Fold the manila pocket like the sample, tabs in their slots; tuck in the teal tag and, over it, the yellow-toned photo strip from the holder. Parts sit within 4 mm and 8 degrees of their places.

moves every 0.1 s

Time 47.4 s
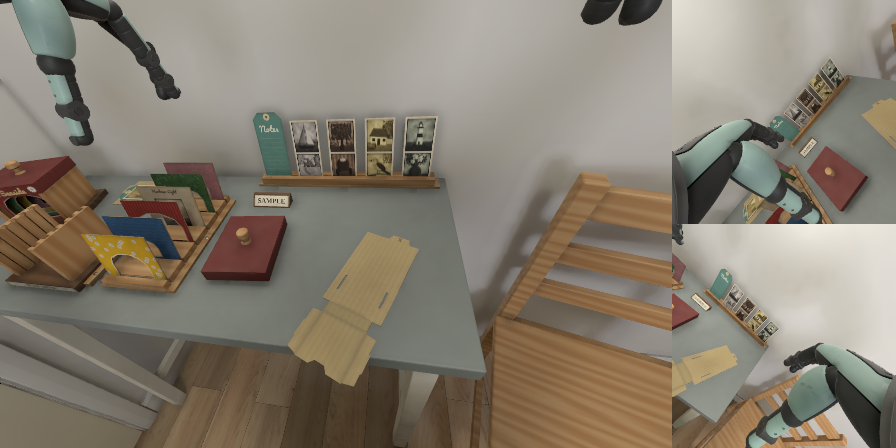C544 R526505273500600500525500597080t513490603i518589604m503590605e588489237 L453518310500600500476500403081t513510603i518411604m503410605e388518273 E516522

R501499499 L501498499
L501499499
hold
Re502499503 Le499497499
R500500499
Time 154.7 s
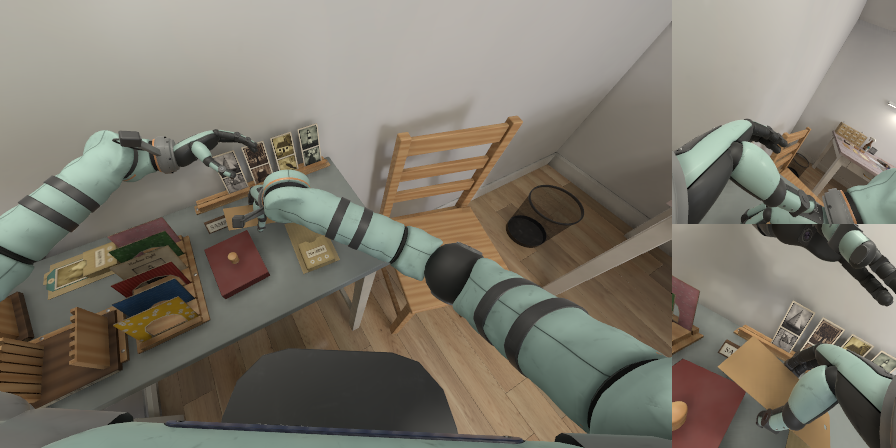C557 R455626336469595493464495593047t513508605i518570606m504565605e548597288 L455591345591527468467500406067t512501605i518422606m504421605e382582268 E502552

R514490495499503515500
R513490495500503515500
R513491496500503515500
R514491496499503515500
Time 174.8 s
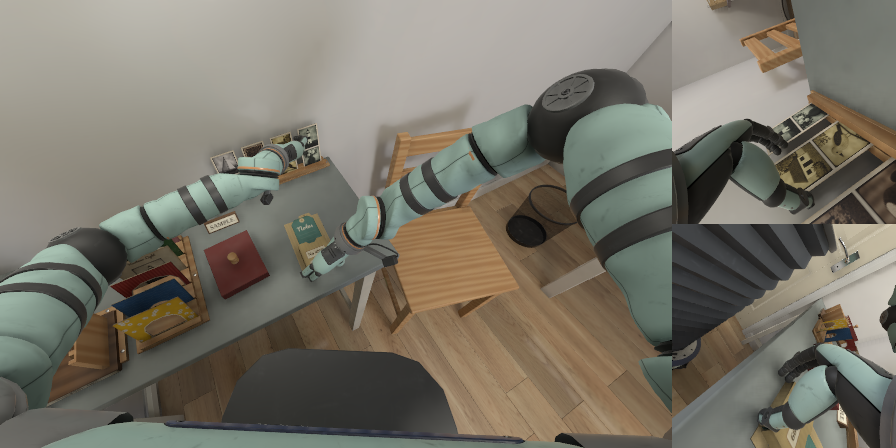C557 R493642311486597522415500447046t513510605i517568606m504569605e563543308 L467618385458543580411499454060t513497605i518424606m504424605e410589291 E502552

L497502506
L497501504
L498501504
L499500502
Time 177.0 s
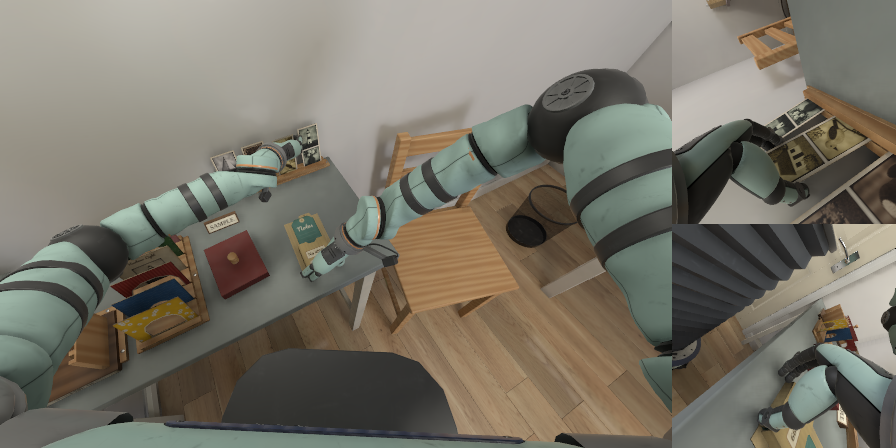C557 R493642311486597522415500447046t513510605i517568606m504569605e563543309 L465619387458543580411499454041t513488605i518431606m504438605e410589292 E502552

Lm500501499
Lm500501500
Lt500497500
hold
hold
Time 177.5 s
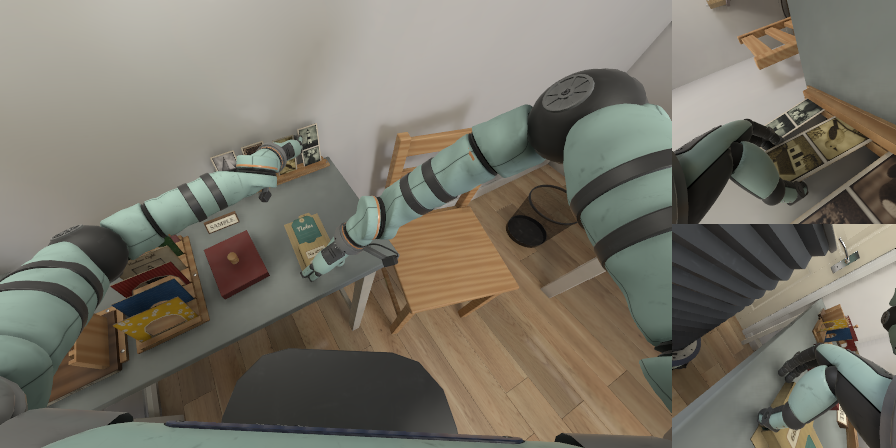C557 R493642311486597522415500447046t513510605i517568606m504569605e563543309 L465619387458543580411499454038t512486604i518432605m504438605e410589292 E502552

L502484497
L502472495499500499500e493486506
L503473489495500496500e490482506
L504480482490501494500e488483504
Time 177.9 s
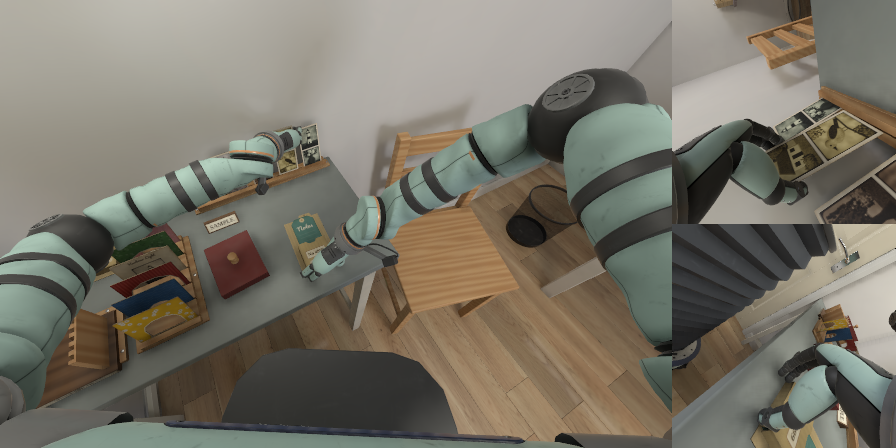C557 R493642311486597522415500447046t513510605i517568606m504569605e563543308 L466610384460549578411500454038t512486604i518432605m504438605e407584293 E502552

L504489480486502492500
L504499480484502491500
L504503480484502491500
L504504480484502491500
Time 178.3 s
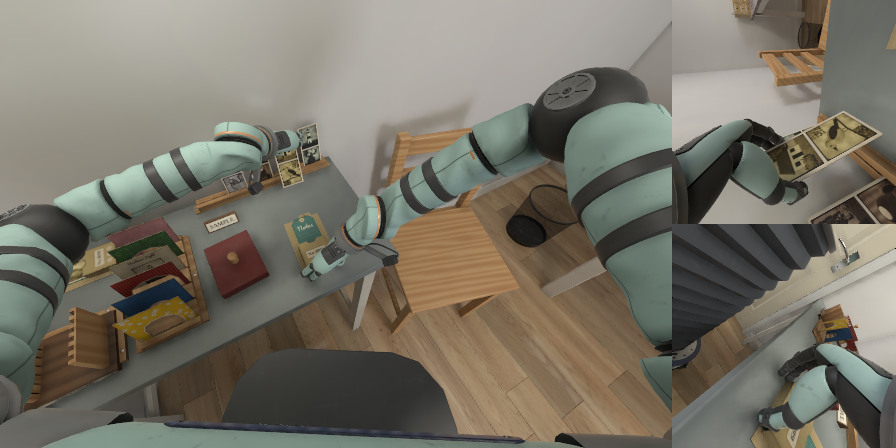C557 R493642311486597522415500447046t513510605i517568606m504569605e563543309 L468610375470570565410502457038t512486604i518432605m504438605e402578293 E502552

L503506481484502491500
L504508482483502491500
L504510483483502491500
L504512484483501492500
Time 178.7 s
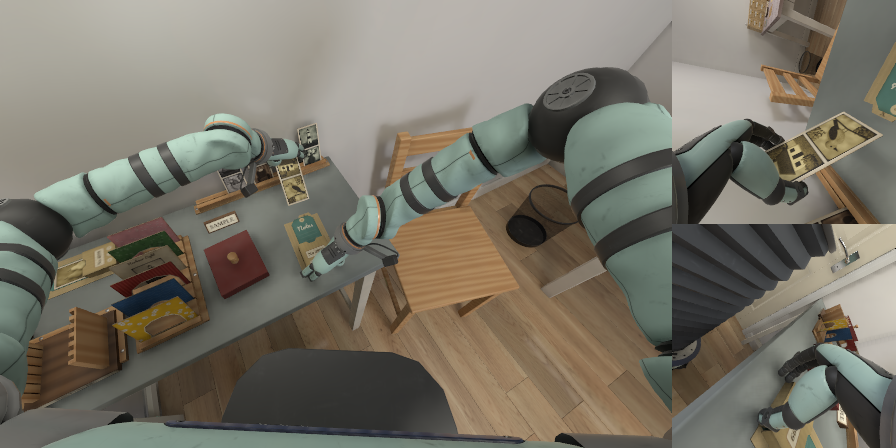C557 R493642311486597522415500447046t513510605i517568606m504569605e563543309 L470616367482587545409503458038t512486604i518432605m504438605e399575293 E502552

L503514486483500492500
L503516487483500492500
L504518487483500492500
L504519487484500493500
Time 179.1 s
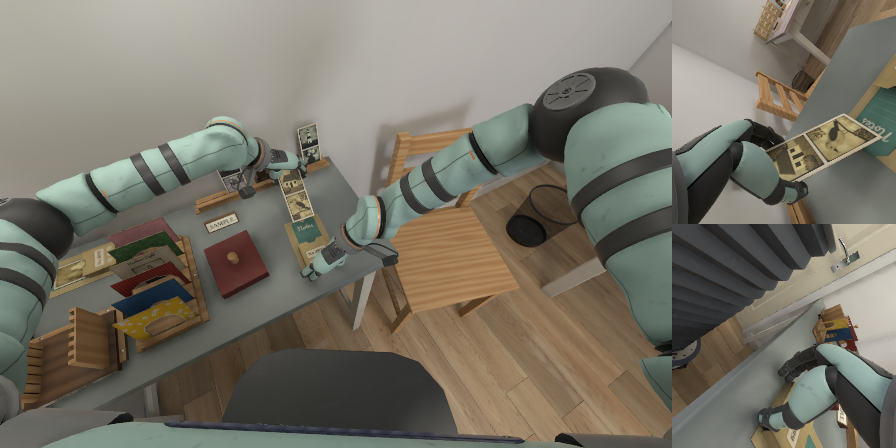C557 R493642311486597522415500447046t513510605i517568606m504569605e563543309 L472624360494598521410504457038t512486604i518432605m504438605e399575293 E502552

L504519488485500494500
L504519490487501494500
L504518491489501495500
L503516493491500496500
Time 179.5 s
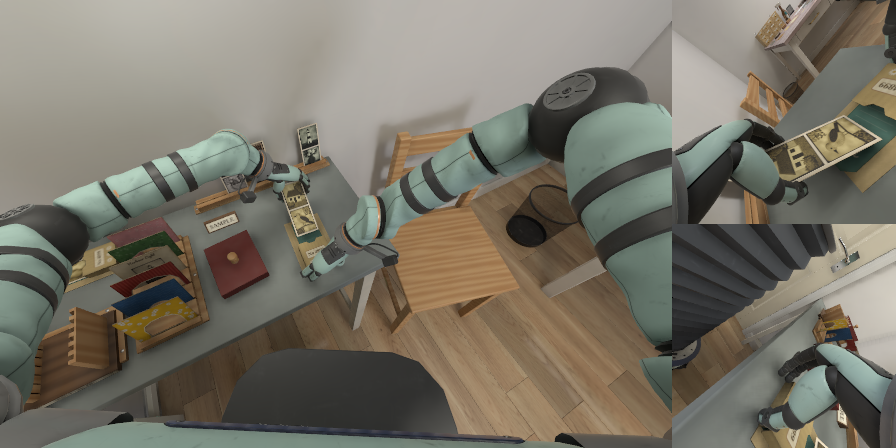C557 R493642311486597522415500447046t513510605i517568606m504569605e563543308 L473633356502600502410503457038t512486604i518432605m504438605e402578293 E502552

L502509495
hold
L500498499500500500500
hold
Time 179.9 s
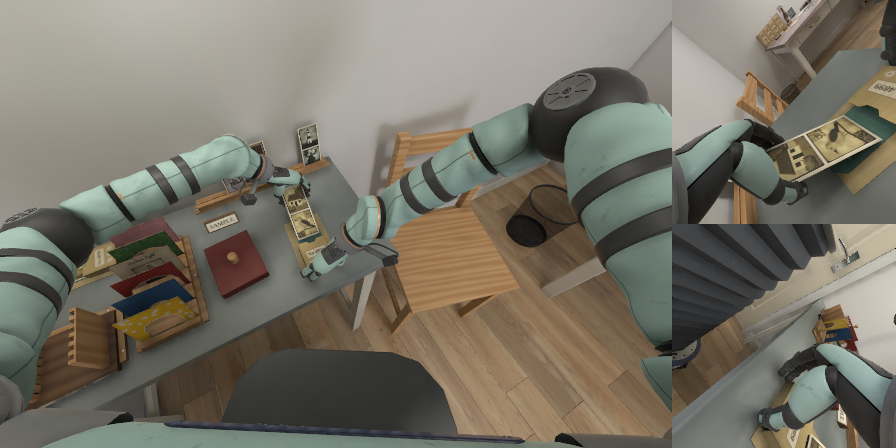C557 R493642311486597522415500447046t513510605i517568606m504569605e563543309 L473635355504600500410503457038t512486604i518432605m504438605e403580293 E502552

hold
L502501496496499499500
L503504494493499498500
L503505492494499498500
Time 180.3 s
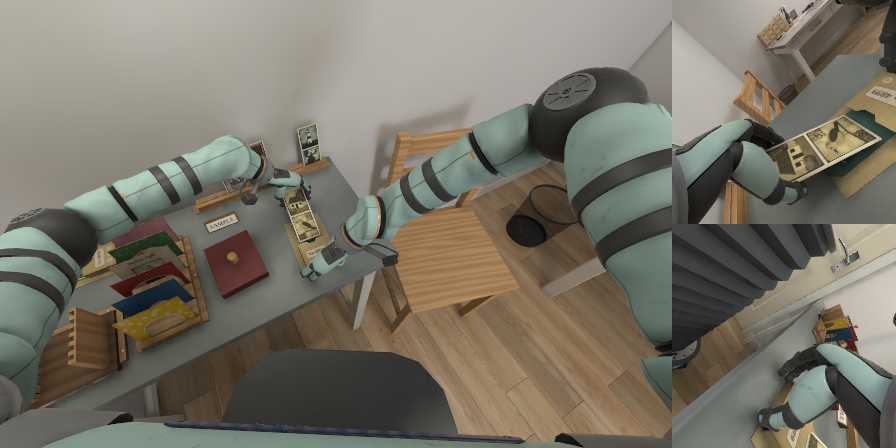C557 R493642311486597522415500447046t513510605i517568606m504569605e563543308 L474636354506600493410502456038t512486604i518432605m504438605e404580293 E502552

L504504491496500499500
L505505489495500498500
L506506487494500497500t501498500
L506506486493500497500t500499500i500501500
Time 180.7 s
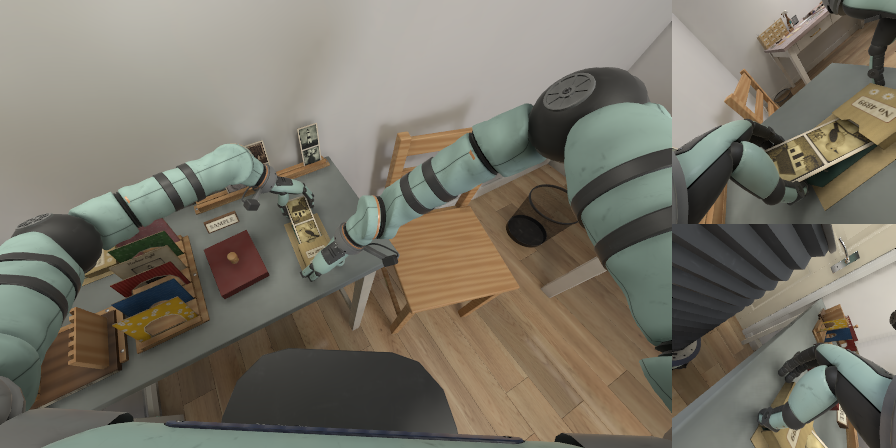C557 R493642311486597522415500447046t513510605i517568606m504569605e563543309 L476639349509598485410502456038t513486604i518432605m504438605e404582292 E502552

L506505486493500497500t500501500i500499500m500499500
L506504486495500498500t500502500m500498500
L507503485497500499500t500502500i500498500m500497500
L507500485t500503500i500497500m500497500
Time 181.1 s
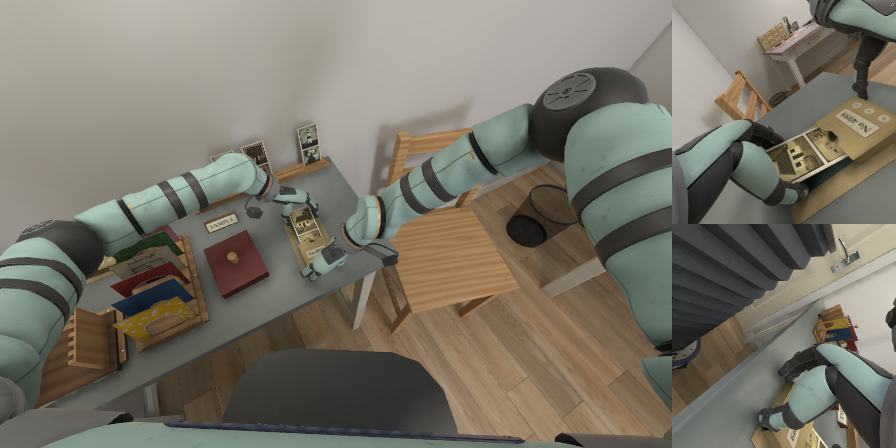C557 R493642311486597522415500447046t513510605i517568606m504569605e563543308 L479642343512597478410501456042t512488604i518431605m504436605e404584291 E502552

L506499486t500505500i500495500m500494500
L505499488t500504500i500497500m500493500
L504498490i500500501m500495500
L504498491
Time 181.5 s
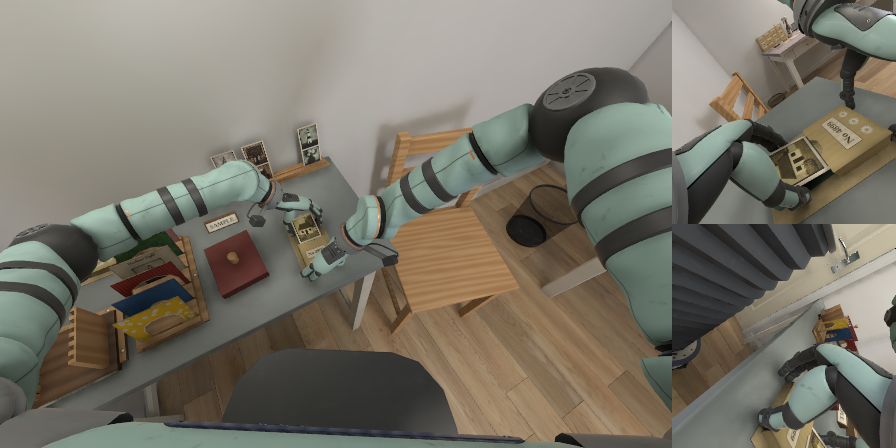C557 R493642311486597522415500447046t513510605i517568606m504569605e563543309 L481642338512597478410501456051t512492604i518427605m504429605e403585290 E502552

L504499492t500502500i499500500m500497500
Lt500507500i500495500m500493500
L501498498
Li500496500
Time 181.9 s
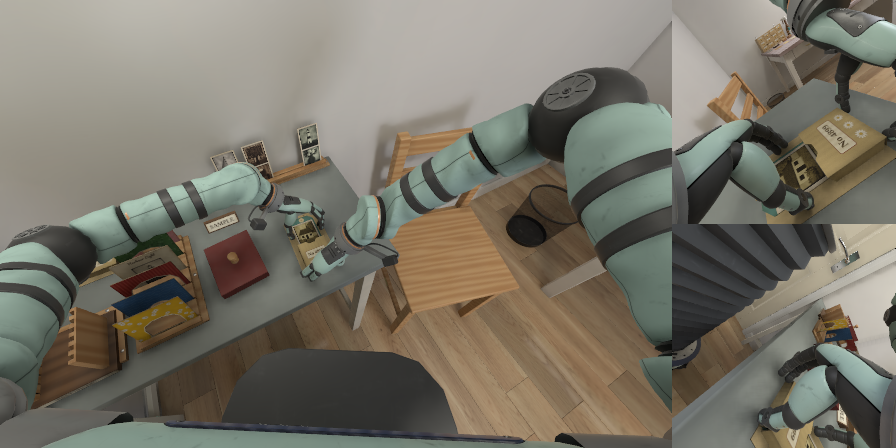C557 R493642311486597522415500447046t513510605i517568606m504569605e563543309 L482642336512597478410501456062t512498604i518423606m504423605e402585289 E502552

hold
hold
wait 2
R504489492 L501485499
R509477486 L498470498
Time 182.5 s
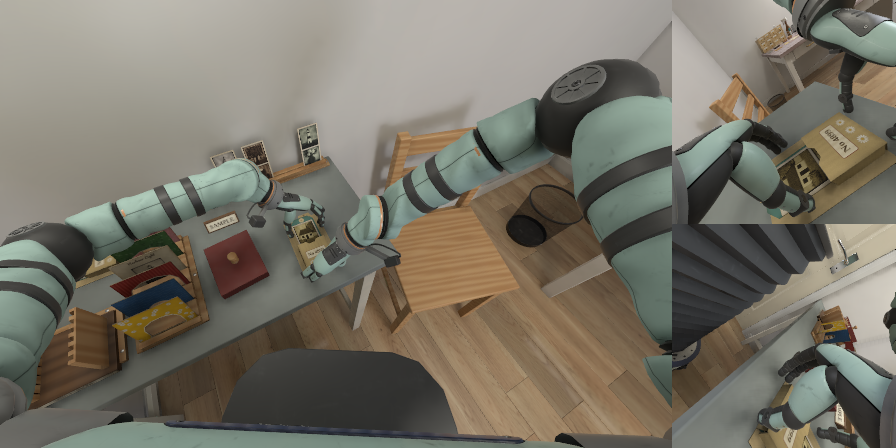C557 R494639309486597522415500447046t513510605i517568606m504569605e564541308 L482637336512597478410501456064t512499604i518423605m504423605e401584289 E502552

R517470488 L487463496
R525467494 L476462494
R528468499 L469466493
R528472502 L467472493
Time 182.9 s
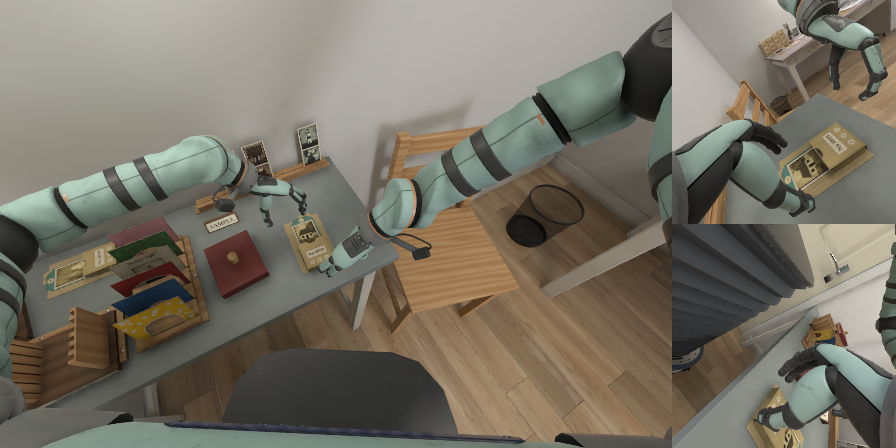C557 R505626308486596523415500447046t513510605i517568606m504569605e574528306 L470623334512597479410501455064t512499604i518423605m504422605e391574287 E502552

R523478503 L472480494
R516484502 L480486496
R509491501 L490492498
hold
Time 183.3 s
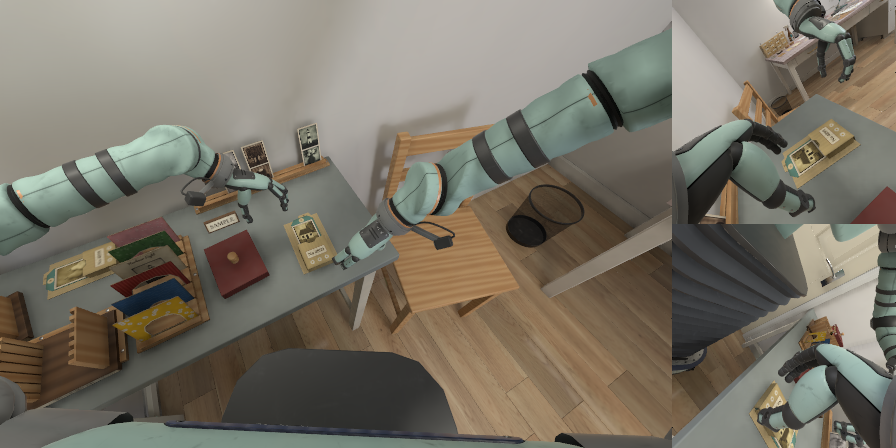C557 R510620309486597522415500447046t513510605i517568606m504569605e581522302 L463618333512597479410501456064t512499604i518423605m504422605e385569282 E502552

L500498499
hold
hold
hold
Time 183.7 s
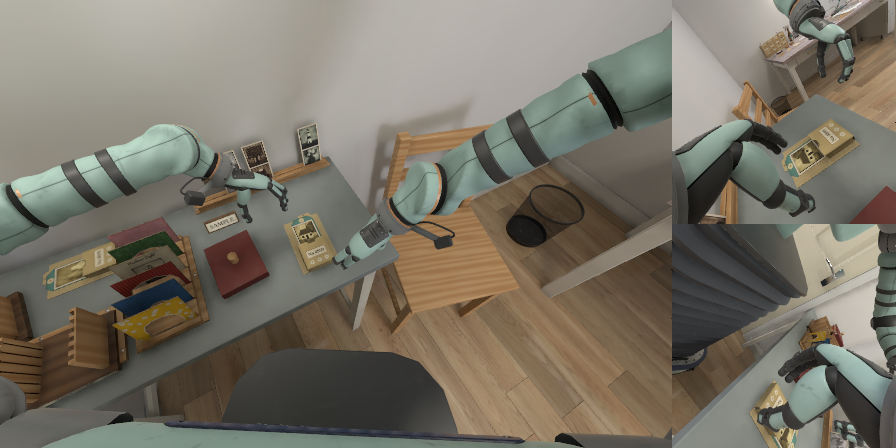C557 R510620309486597522415500447046t513510605i517568606m504569605e581522302 L463618333512597478410501456064t512499604i518423605m504422605e385569282 E502552

hold
hold
hold
hold
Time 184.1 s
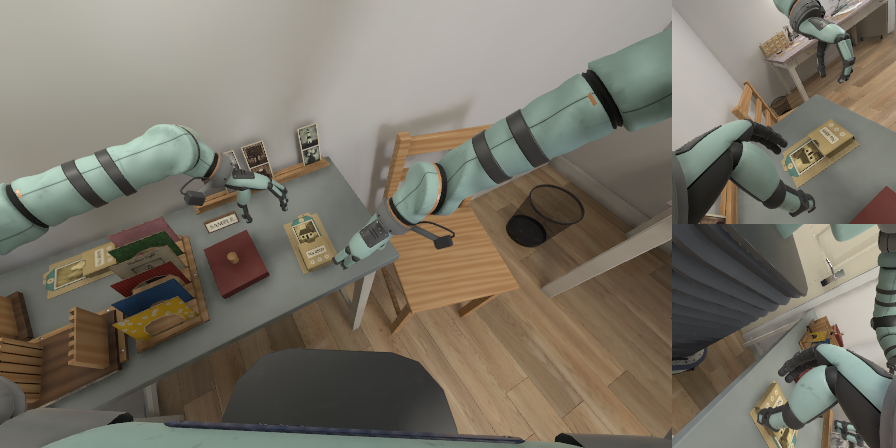C557 R510620309486597522415500447046t513510605i517568606m504569605e581522302 L463618333512597478410501456064t512499604i518423605m504422605e385569282 E502552

done
